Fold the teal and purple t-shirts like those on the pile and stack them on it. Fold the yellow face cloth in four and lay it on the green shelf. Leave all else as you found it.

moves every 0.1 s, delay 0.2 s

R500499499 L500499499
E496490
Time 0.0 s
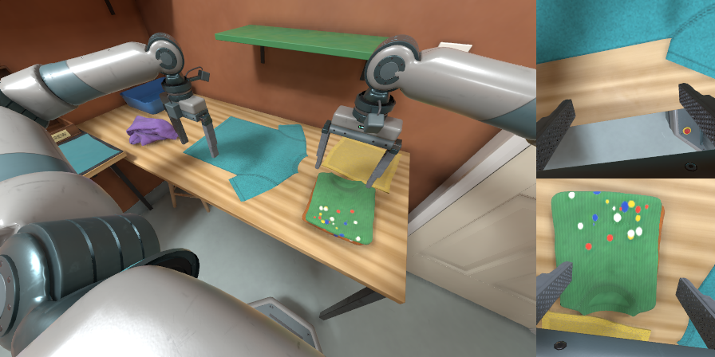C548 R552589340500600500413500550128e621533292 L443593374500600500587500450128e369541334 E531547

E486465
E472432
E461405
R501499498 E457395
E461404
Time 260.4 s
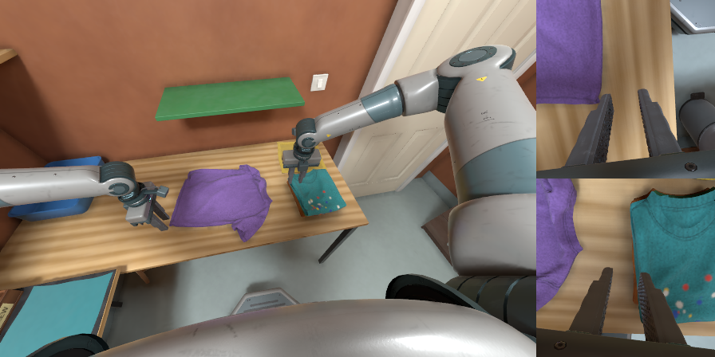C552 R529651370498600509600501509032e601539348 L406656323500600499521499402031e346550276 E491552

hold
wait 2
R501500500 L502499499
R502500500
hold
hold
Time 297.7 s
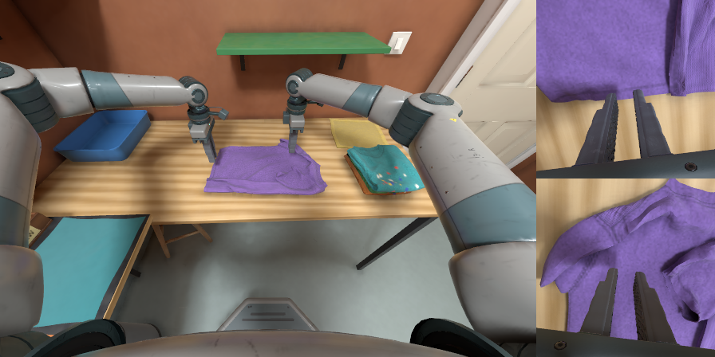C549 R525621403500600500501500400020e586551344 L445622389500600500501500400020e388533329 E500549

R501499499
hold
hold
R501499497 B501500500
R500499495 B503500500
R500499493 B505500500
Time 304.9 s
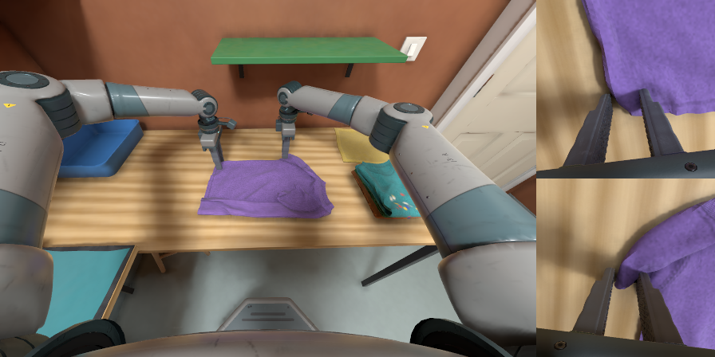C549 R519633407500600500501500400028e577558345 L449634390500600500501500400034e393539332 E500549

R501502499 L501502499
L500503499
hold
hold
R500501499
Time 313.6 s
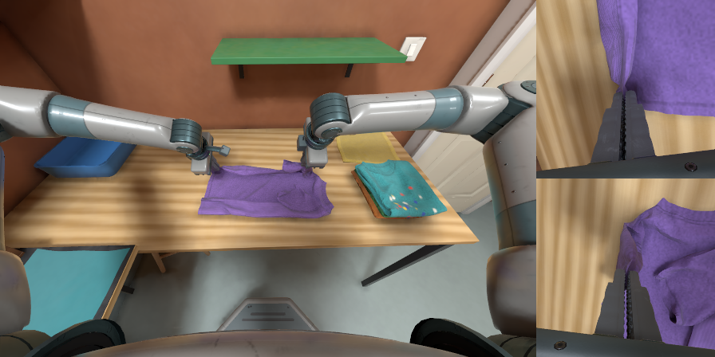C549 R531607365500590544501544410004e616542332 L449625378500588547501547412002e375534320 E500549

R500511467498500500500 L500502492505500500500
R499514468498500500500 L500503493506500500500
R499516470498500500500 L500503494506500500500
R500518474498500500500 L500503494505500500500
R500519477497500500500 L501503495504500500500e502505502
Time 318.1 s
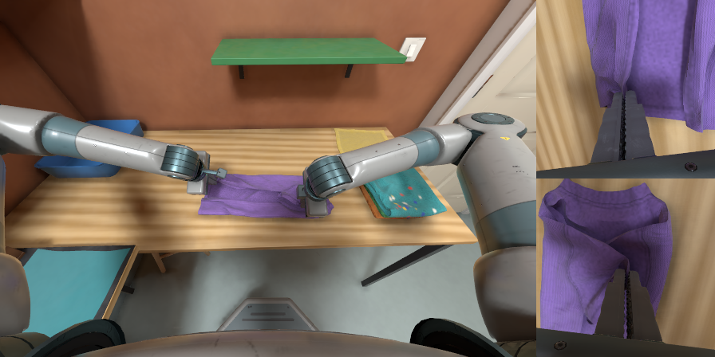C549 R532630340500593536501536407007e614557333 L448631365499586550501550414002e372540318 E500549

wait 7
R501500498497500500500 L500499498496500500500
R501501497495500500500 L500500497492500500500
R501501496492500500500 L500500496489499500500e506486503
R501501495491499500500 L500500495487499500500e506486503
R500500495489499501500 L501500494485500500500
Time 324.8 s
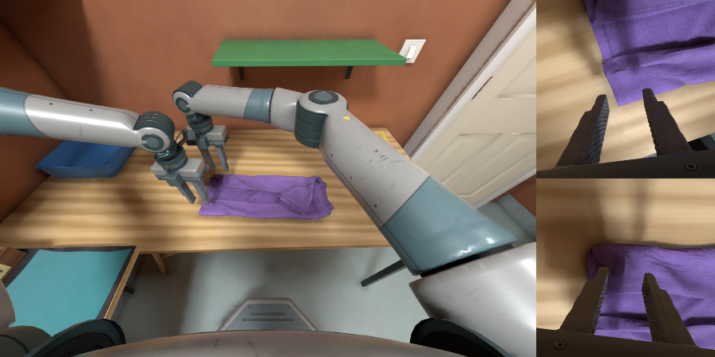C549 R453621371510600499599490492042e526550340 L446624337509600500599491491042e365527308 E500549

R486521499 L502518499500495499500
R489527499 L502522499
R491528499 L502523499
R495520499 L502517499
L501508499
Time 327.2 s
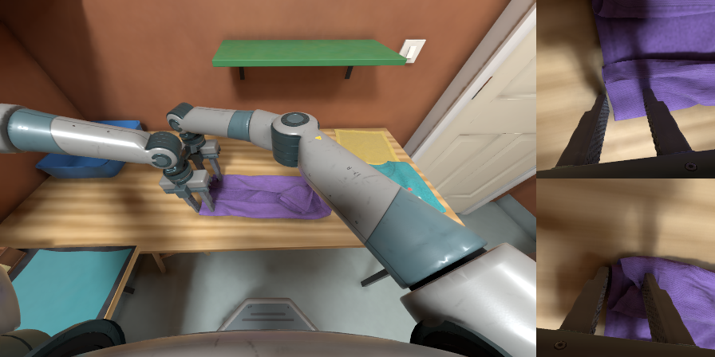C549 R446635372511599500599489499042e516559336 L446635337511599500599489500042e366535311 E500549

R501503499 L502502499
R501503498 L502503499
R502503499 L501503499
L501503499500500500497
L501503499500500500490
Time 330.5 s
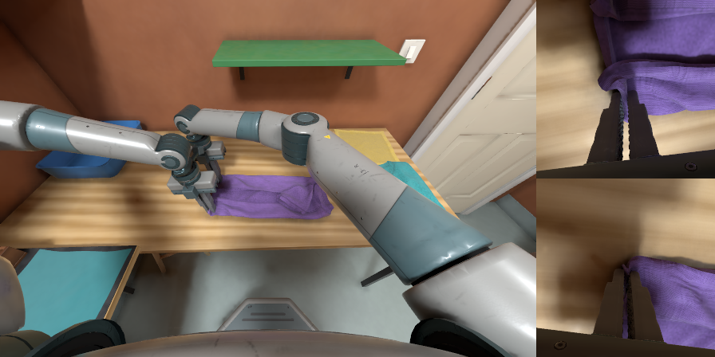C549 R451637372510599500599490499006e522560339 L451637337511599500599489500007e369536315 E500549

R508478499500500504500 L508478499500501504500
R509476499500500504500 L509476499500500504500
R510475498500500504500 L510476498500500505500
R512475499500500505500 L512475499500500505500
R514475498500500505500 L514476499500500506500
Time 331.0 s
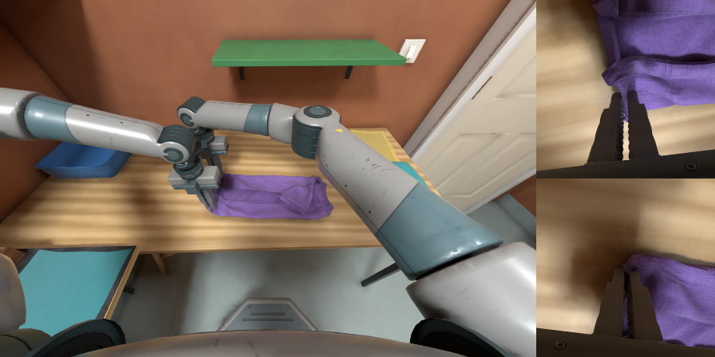C549 R453630372506600500600494499005e529557341 L453630337506600500600494499006e373531317 E500549

R518475499500500505500 L518475499500500505500e527479513
R520476499500500505500 L520476499500500505500e528478513
R522477499500500505500 L521477499500500505500
R523479498500500506500e534491506 L522479498500500506500
R523481498500500506500 L523481498500500506500
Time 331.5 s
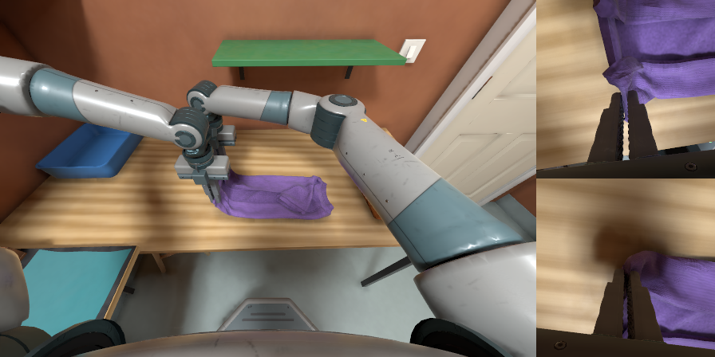C549 R459619372499600500600501499005e541553345 L460619337499600500600501499006e383522322 E500549

R523483498500500506500 L524484498500500506500
R524486498500500505500 L524486499500500505500
R523487498500500505500 L524488499500500505500
R523489499500500505500 L523489499500500505500
R522491499499500505500 L522491498500500505500
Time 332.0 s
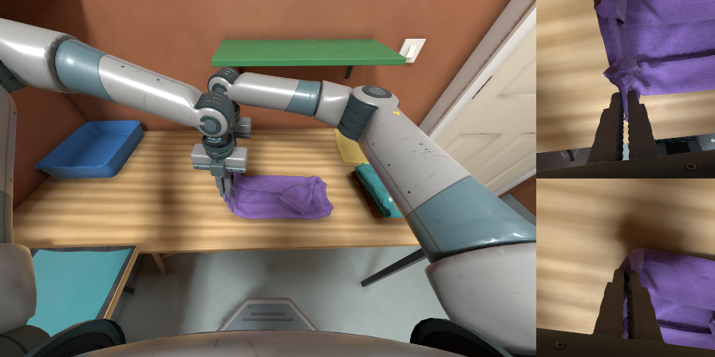C549 R469611371490600501600510499005e557550347 L469611336490599500599510499006e397514328 E500549

R521493499499500504500 L521493498500500504500
R519494498500500503500 L519494498500500503500
R513496498500500502500 L513496499
hold
hold
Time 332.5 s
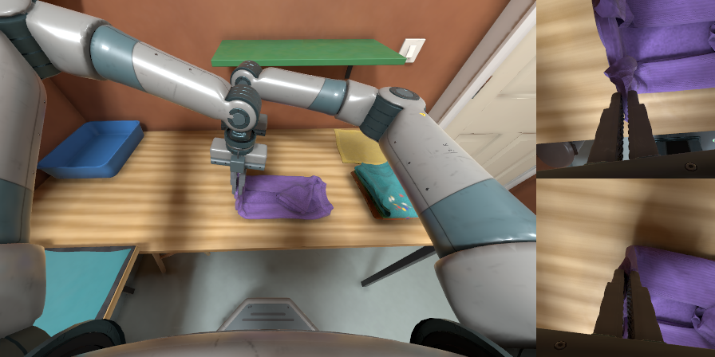C549 R478608371483599500599517499005e571550346 L479608336483599500599517499006e412510333 E500549

hold
hold
hold
R500499499 L500499498
hold
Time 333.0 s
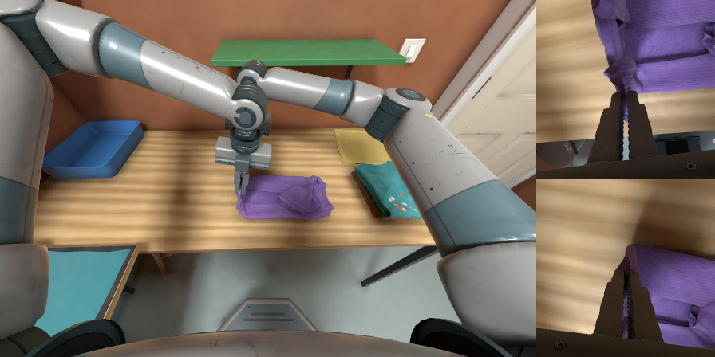C549 R479608371483598500598517499005e572551346 L480608336483599500599517499006e413510333 E500549

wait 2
R500499499 L500500499
L500500499500500501500
B500499500
B500491500
B500477500
B500461501
B500450501
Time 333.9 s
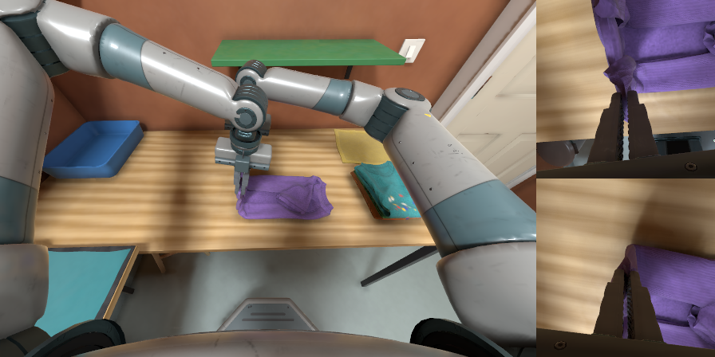C549 R479608371483599500599517499005e573551346 L480608336483598500598517499006e414510333 E500549

B500444500
B500445500
B500453500
B500466500
B500481500
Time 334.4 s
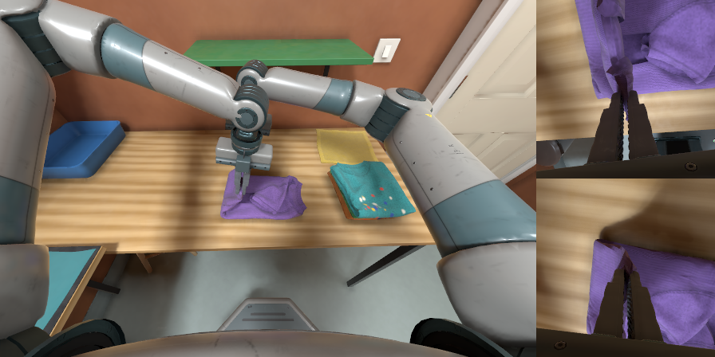C549 R479607371482598500598518499005e571551346 L479608336482598500598518499006e412510333 E500549

hold
hold
hold
hold
hold
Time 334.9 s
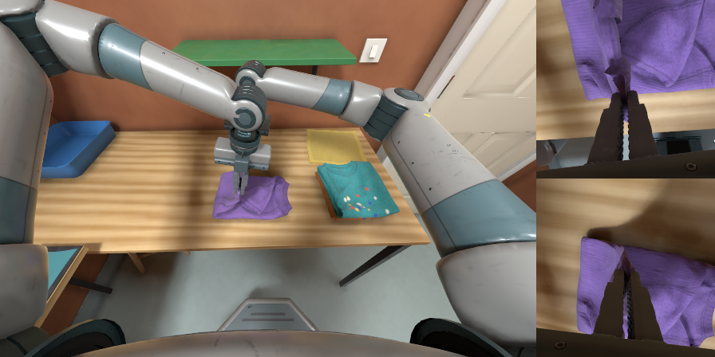C549 R479608371483598500598517499005e571551346 L479608336482598500598518499006e412510333 E500549

hold
hold
hold
hold
R506500499500500502500 L506500499500500502500
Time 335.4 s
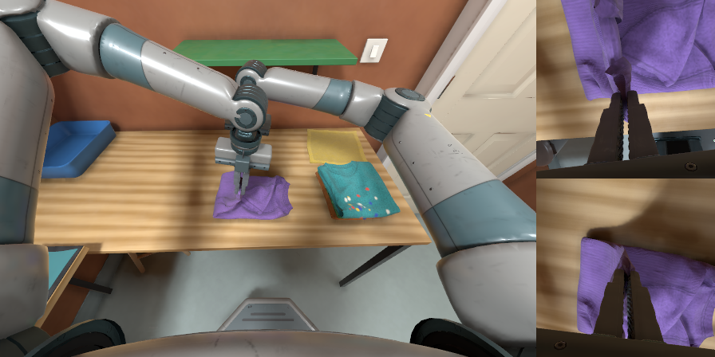C549 R479608371483598500598517499005e571551346 L480608336482598500598518499006e413510333 E500549

R513501499500500503500 L513501499500500503500
R520502499500500505500 L519502499501500505500
R522504499500500506500 L522503499501500505500
R523505498500500507500 L523505498501500506500
R523507498501500507500 L524507498501500506500
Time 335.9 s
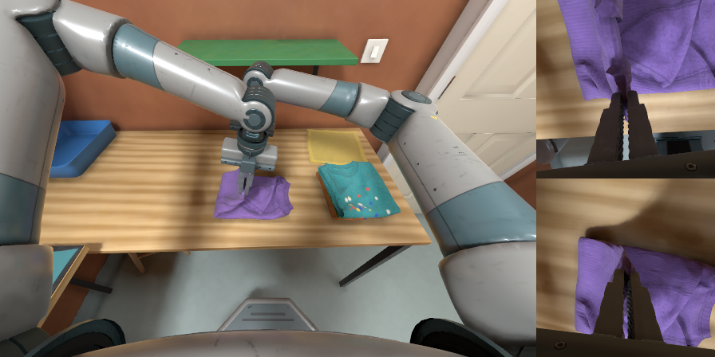C549 R483608371480598500598520499005e577552346 L483608336479598500598521499006e419510334 E500549

R524508498501500507500 L524509498501500507500
R524510497500500507500 L524510498500500507500
R524512497500500507500 L523512497500500507500
R523516497500500507500 L523515497500500506500
R522518497500500506500 L521517497501500506500
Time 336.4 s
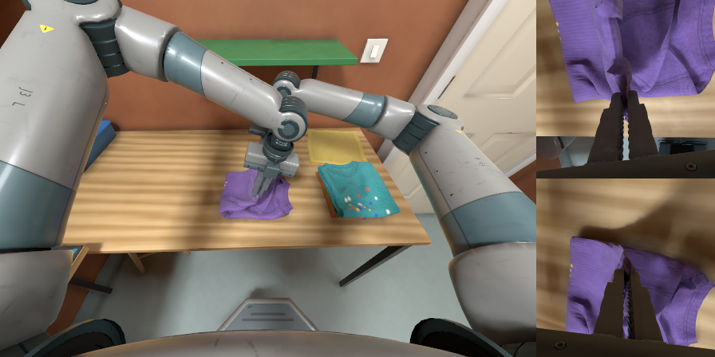C549 R494612371469595500595531499005e595560341 L494612336469595500595531499006e440513338 E500549

R520519497500500506500 L520519497501500506500
R518519497500500507500 L518519498501500507500e541514500
R516518498500500507500 L516519498501500507500e538518500
R514518499500500507500 L514518499501501507500e535517499
R512518499500500506500 L512518499500500506500e531519499
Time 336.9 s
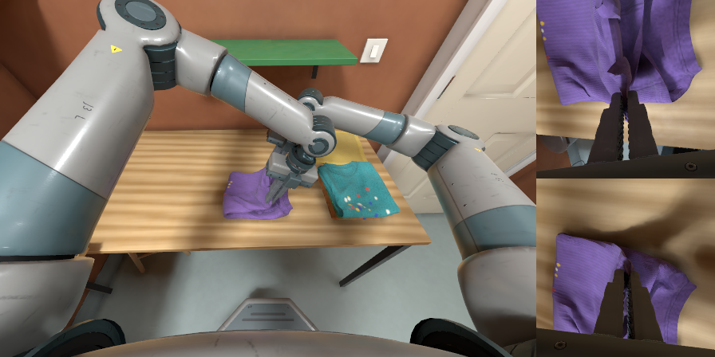C549 R502619370460592500592540499005e606568336 L502619335460592500592540500006e454518339 E500549

R510517499500500506500 L510517499500500506500
R508515499500500505500 L507515499500500505500
R505510499 L504510499
hold
R499501499501500501500
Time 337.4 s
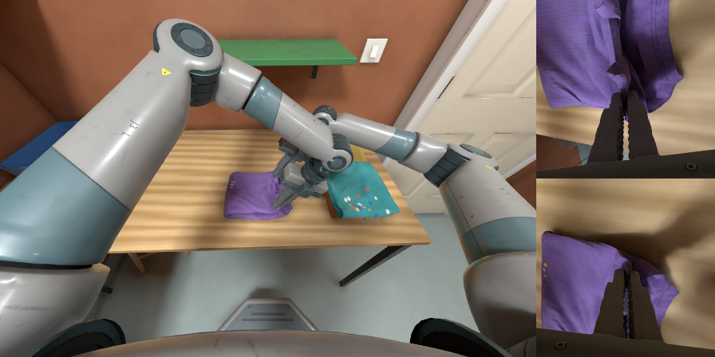C549 R507627370451587500587549499005e614575329 L508627335451587500587549499006e468525339 E500549

L499499499
hold
hold
hold
R499499499500500499517 L499499499500500500516
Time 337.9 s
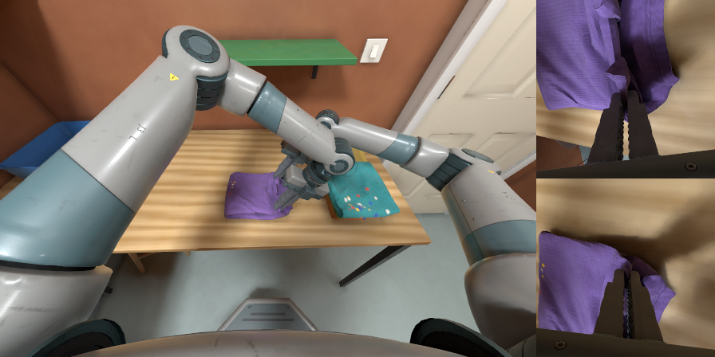C549 R508629370450586501586550500005e616577328 L508629335450587501587550499006e469526339 E500549

hold
hold
hold
hold
hold
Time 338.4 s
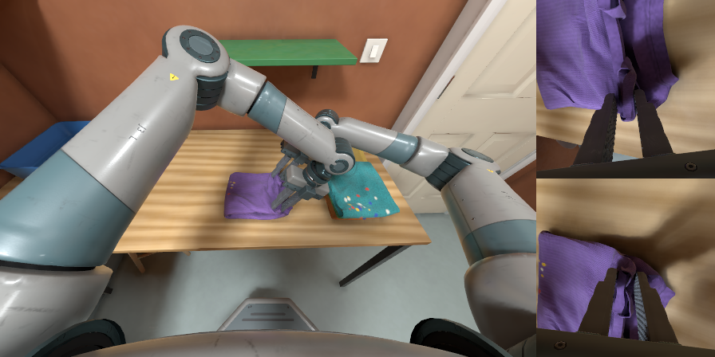C549 R508629370450587501587550500022e615577328 L508629335450587500587550499022e469526339 E500549

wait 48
L498499499
R498499499
hold
hold
hold
R505497499500500496500e499492503 L505498499500500496500
R510496499499501492500e497486506 L510497499500500492500
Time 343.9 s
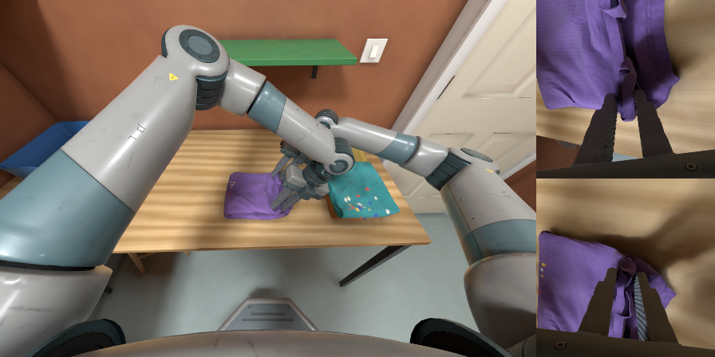C549 R508629370450587501587550500022e615577328 L508629335450587500587550499022e469526339 E500549

R511493499499501488500 L511494499500500488500
R508491499499500486500 L508491499500500485500
R504485499500500484500 L504485500500500483500
R501480499500500482500 L501480501500500482500
R499481499500500483500 L499481502500500483500
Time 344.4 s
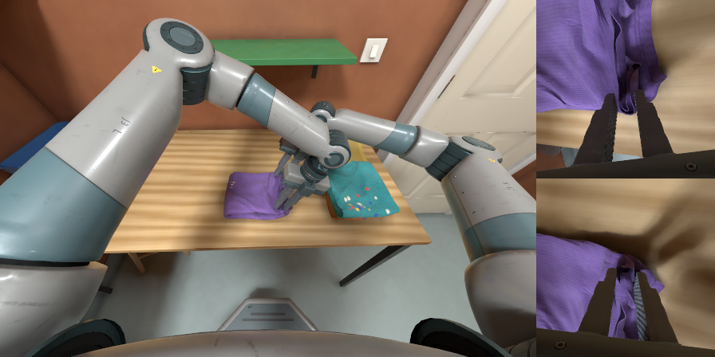C549 R511626370465594500594535499022e611569333 L512626336466594501594534499022e460523340 E500549

R498485499500500484500 L498486502499500485500
R494492499500500487500 L494493503499500488500
R489495500500500490500 L489497504499500490500
R483499499500500492500 L482499504500500492500
R477499499500500493500 L478499504500500492500e460501499
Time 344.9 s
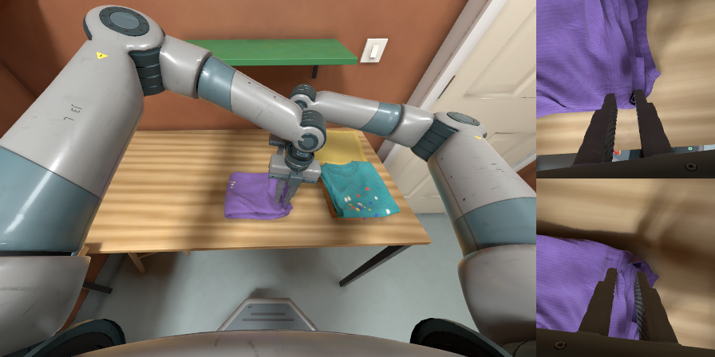C549 R511621370485599500599515499022e601560339 L511621337485599500599515499022e445520341 E500549

R473499498500500493500 L474499504500500493500
R472498498500500493500 L472499505500500494500
R473499499500500494500 L471499505500500495500
R475499499500500495500 L474500504500500495500
R483499499 L483500502
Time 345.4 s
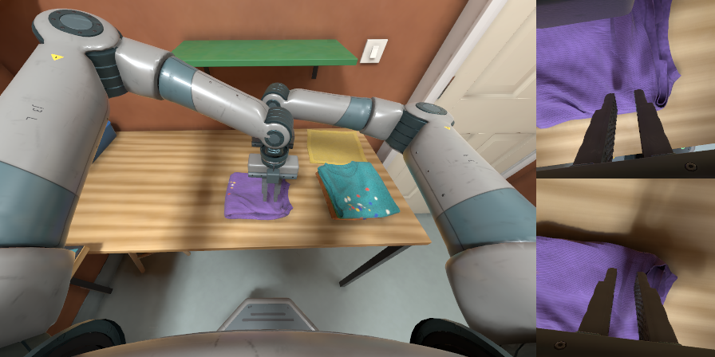C549 R501621370496600500600504499022e586557344 L501621339496600500600504499022e427521340 E500549

hold
L498499499
hold
hold
hold
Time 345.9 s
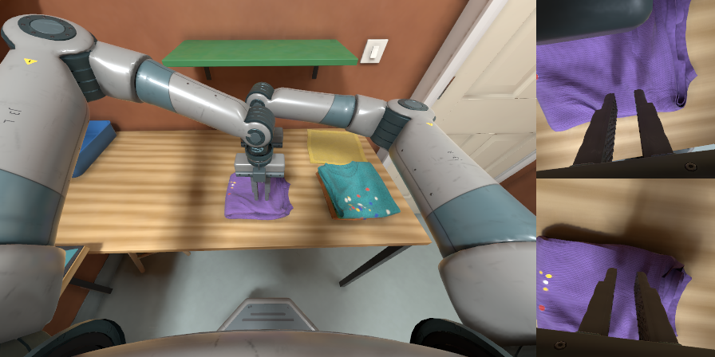C549 R495621370500600500600500499022e577556345 L496621340500600500600500499022e417522338 E500549

hold
R503506498 L504505496
R506513497 L507512493
R510519497500500499500 L510518491
R512520498 L512520493
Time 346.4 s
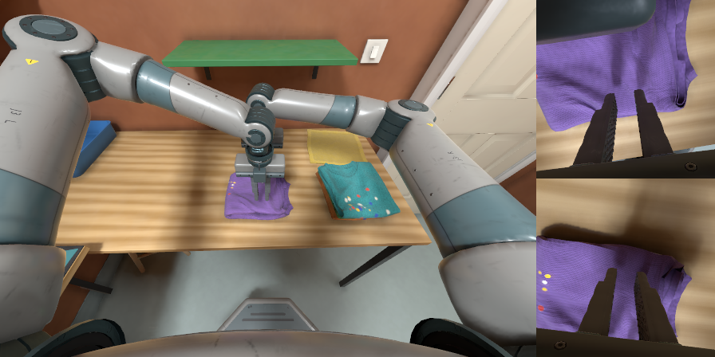C549 R496622370499600500600501499022e578556345 L496622340500600500600500499022e417522338 E500549

R514519499e512508497 L515520495
R517518499 L518518498
R524512499 L524513498e526511506
R529507498 L529507499500500500500e531507505
R534502499 L534503499
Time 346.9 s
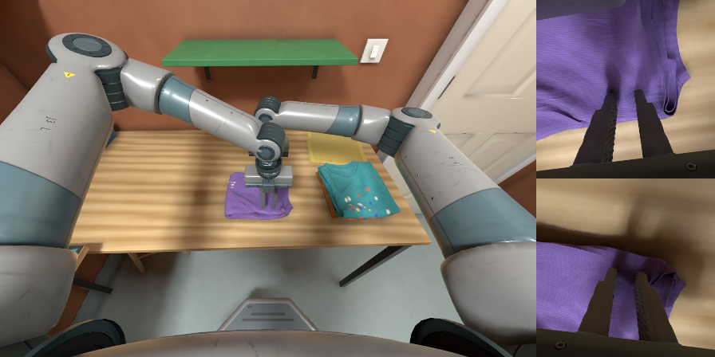C549 R502630370500600500600500499022e582560344 L502630338500600500600500499022e424528341 E500549

R537501499 L537501499
R539500499 L538500498
R538498499 L538498499
R533492499 L534492499
R525484499 L526485499
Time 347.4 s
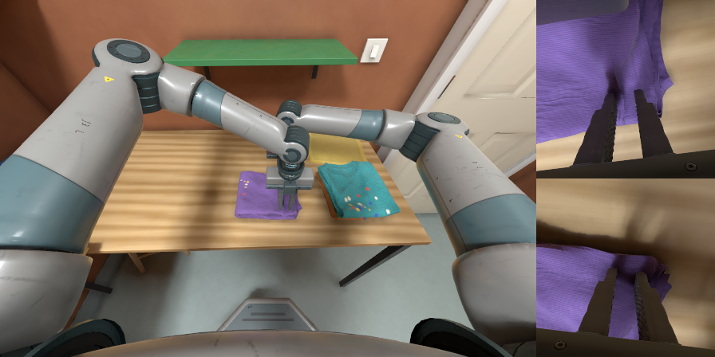C549 R517632370500600500600500499022e595561341 L517632338499600500600501499022e438530343 E500549

R512476499 L512476499e508486497
R497471498 L497471499
R480472499 L480472499
R467476499 L467476499
R460484500 L461484499
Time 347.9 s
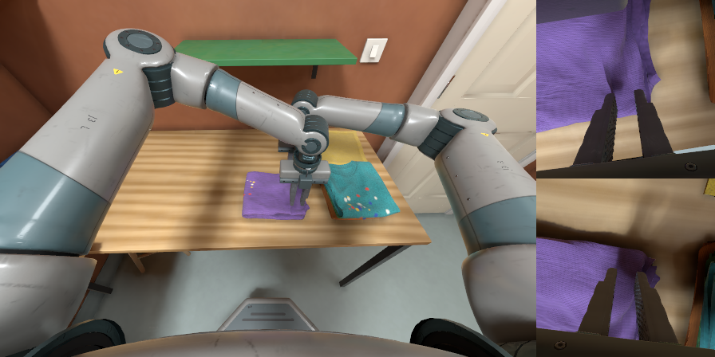C549 R524624370500600500600500499022e603558338 L524624338500600500600500499022e446527343 E500549

R460492499e465493512 L460491499
R462497499e464496511 L461497499
R464498500 L463499498
R463499500 L463499498
R463499500 L464499497e466497493
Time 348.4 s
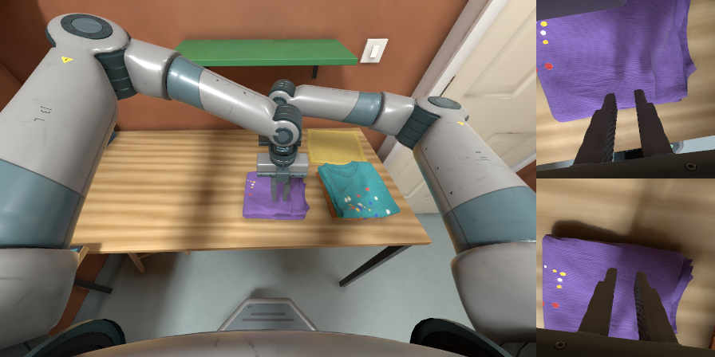C549 R508619370501600500600499499022e590553343 L508619338500600500600500499022e430522341 E500549

R464500500 L464500497
R465500500 L465500497
R466499500 L466500497
R466500500 L466499497
R467500500 L467500497
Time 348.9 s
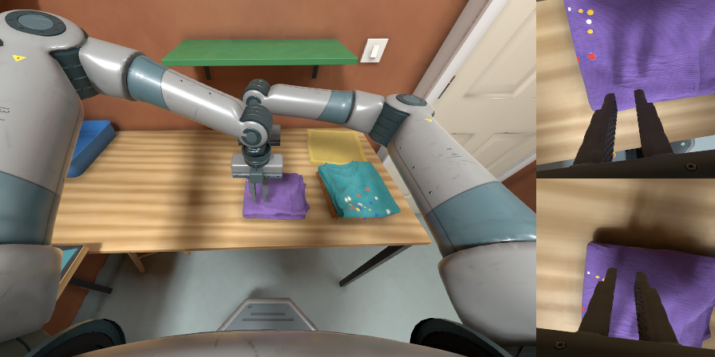C549 R492619370501600500600499499022e575554346 L493619337500600500600500499022e415521337 E500549

R468500501 L468500497
R470500501 L470501496
R472500501 L472501496
R474501501 L474500496e476500489
R477500500 L477500497
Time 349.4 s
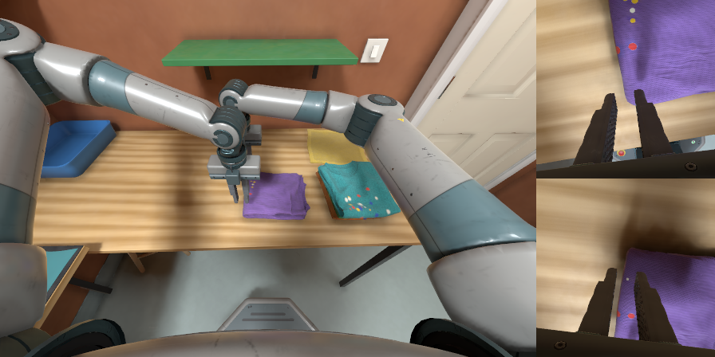C549 R477619371501600499600499499022e558554347 L477619335500600500600500499022e398522331 E500549

R485500500 L484500498
hold
hold
R501499499
hold
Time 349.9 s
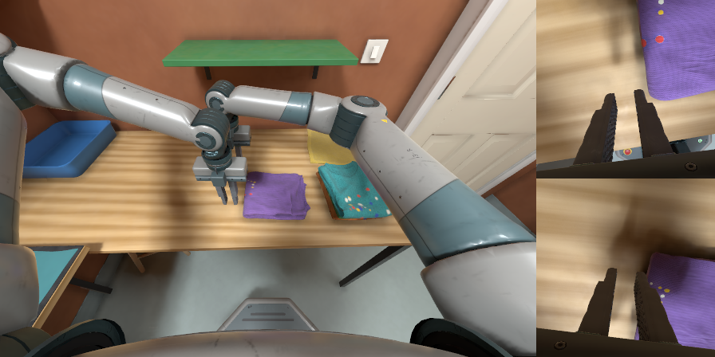C549 R471620371501600500600499499022e552555346 L471620335500600500600500499022e392522328 E500549

hold
hold
hold
R502499499 L502499499
hold
hold
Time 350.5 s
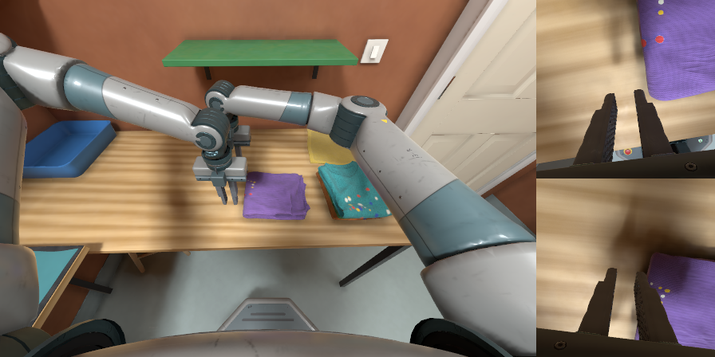C549 R470620371500600500600500499022e552555346 L471620335500600500600500499022e392522328 E500549

hold
hold
R509502498500499498510 L509502499500499498510
R518506498500499495524 L517507498500499495524
R524511498500499493500e506501500 L524512498500499493500
R525515499500499492504e504502500 L525516498500499491528
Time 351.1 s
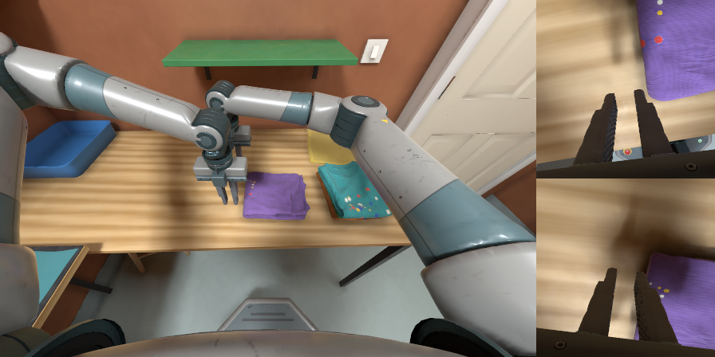C549 R471620371501600500600499499032e552555346 L472620335501600500600499499022e393522329 E500549

R522519499500499493500e503504500 L522519499500499492500
R519521499500499494500 L518522499500499494500
R514521499500499496500 L513521499500499496500
R510520499 L510520499
R506514498500500499500 L506514499
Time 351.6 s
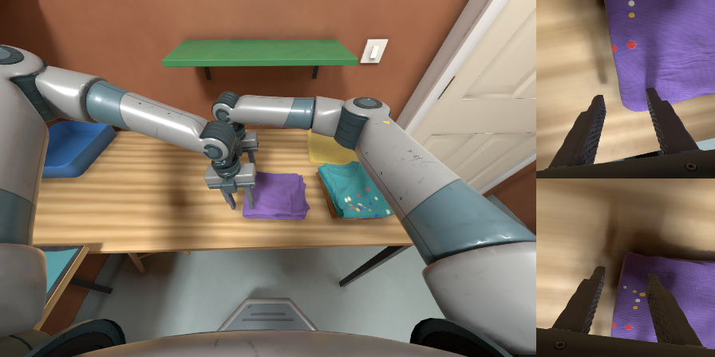C549 R481627371511599500599489501050e555556346 L481627335511599500599489501050e395530332 E500549

R503506499
hold
R501499499
hold
hold
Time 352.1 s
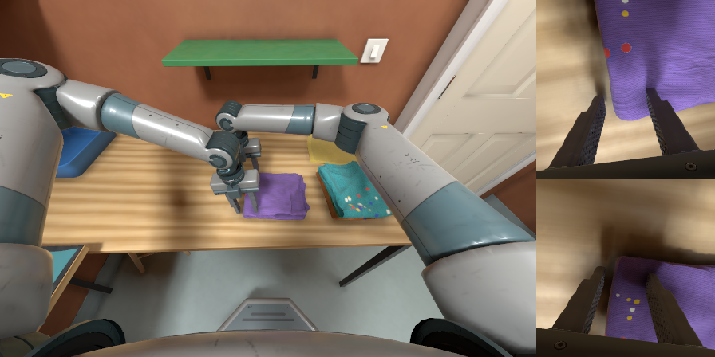C549 R483633371513599500599487501050e555559346 L483633335513599500599487501050e396535333 E500549

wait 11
R501501499 L501501499
R501502499 L501502499
R501503499 L501503499
R502503499 L502502499
R502503499 L502502498
R502503499 L501502498
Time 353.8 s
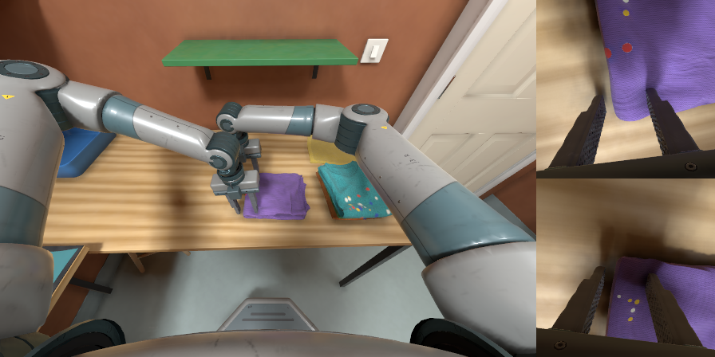C549 R483634371513599500599487501050e555559346 L483634335513599500599487501050e396535333 E500549

R501503499 L501502499
R501504499 L501502499
R501504499 L501503499
R502504499 L501503499
R502503499 L501503499
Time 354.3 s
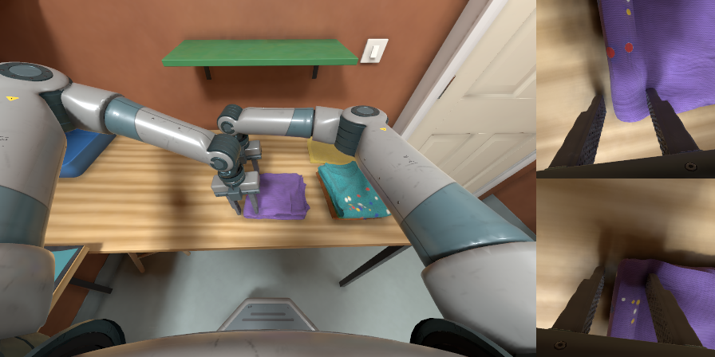C549 R483636371513599500599487501050e556560346 L484635335513599500599487501050e396536334 E500549

R502502499500500500496 L502502499500500500496
R503502499
R504502499500500500493 L503501500500500500496
R504502499 L503501500
R504501499500500500496 L503501499500500500496
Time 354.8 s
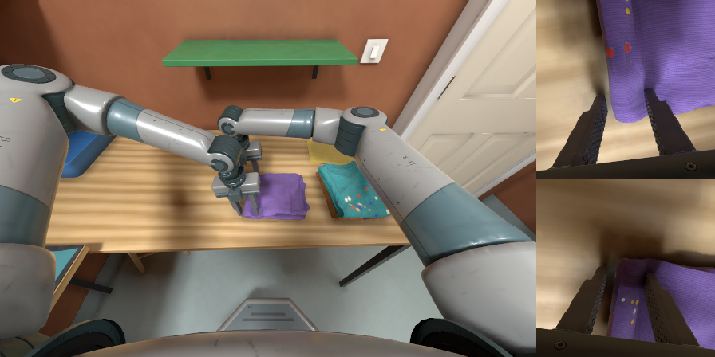C549 R484636371514599500599486501042e556561346 L484636335514599500599486501042e397537334 E500549

R504502499 L503501499
R504502499500500500495 L503501499500500501495
R504502499 L504501499
R504501499500500501496 L503501499500500501496
R505502499 L504501499
